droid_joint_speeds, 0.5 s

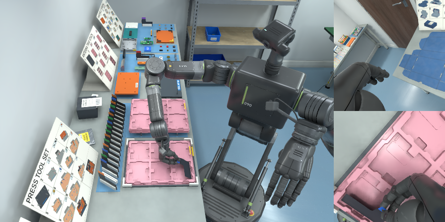R joints 101 56 -121 100 108 -64 87, 398 -233 61, -47 64 -61, 39 -48 -79, 0, tips 15 42 124, 24 53 125, 6 53 125, -10 43 56, -22 42 51. L joints 109 18 -52 57 56 -104 28, 607 165 487, 0 0 -100, -100 0 0, 96, tips 15 12 123, 21 -106 124, 4 -106 125, -13 -107 122, -28 -104 102. Torso joints 291. Base. Camera 1109 106 1095, -64 -37 -67, -53 85 4

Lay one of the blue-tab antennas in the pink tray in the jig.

[-0.06, 0.01, 0.03, -0.08, 0.09, 0.00, -0.13, 1.00, -0.002, -0.026, 0.009, 0.003, 0.014, 0.005, 0.001, 0.016, 0.007, 0.000, 0.000, 0.000, 0.000, 0.000, 0.000, 0.00, 0.00, 0.00, 0.00, 0.00, 0.00, 0.00, 0.00, 0.000, 0.000, 0.000, 0.000, 0.000, 0.000, 0.000, 0.000, 0.000, 0.000, 0.000, 0.000, 0.000, 0.000, 0.000, 0.000, 0.000, 0.000, 0.000]
